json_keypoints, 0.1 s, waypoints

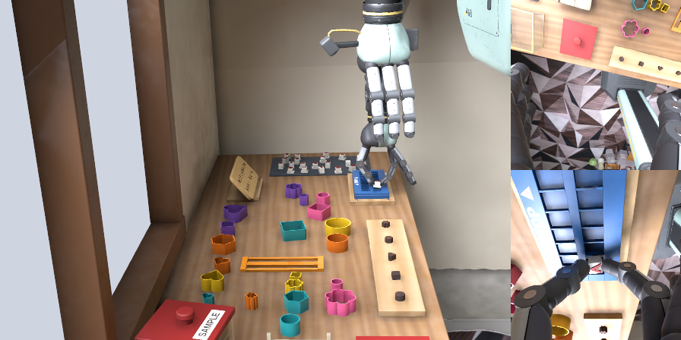R 265 -307 49, 7 19 -98, -99 14 -4, 11, tips 0 -15 145, 23 87 141, 0 13 147, -23 87 141. L 417 357 409, 0 0 -100, 0 -100 0, 126, tips 0 76 145, 23 -74 147, 0 -74 147, -23 -74 147. Base. Camera 688 1465 726, -6 -94 -33, -100 8 -5
{"right": {"points": [256.9, -330.1, 166.7, 280.4, -309.4, 49.9, 250.0, -305.0, 48.6], "thumb": [0.0, -15.3, 144.8], "index": [23.0, 87.0, 140.9], "middle": [0.0, 13.1, 146.5], "ring": [-23.0, 87.0, 140.9]}, "left": {"points": [417.0, 356.6, 528.9, 416.8, 283.5, 408.9, 416.9, 429.6, 408.8], "thumb": [0.0, 75.7, 144.9], "index": [23.0, -74.1, 146.5], "middle": [0.0, -74.1, 146.5], "ring": [-23.0, -74.1, 146.5]}, "base": [0.0, 0.0, 0.000]}

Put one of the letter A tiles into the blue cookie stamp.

{"right": {"points": [265.5, -314.8, 165.0, 274.8, -307.9, 45.1, 255.1, -304.9, 45.4], "thumb": [0.0, -12.7, 143.8], "index": [23.0, 87.5, 140.3], "middle": [0.0, 8.2, 144.3], "ring": [-23.0, 87.5, 140.4]}, "left": {"points": [417.3, 356.0, 528.9, 417.2, 282.9, 408.9, 417.3, 429.0, 408.8]}, "base": [0.4, 0.3, 0.000]}
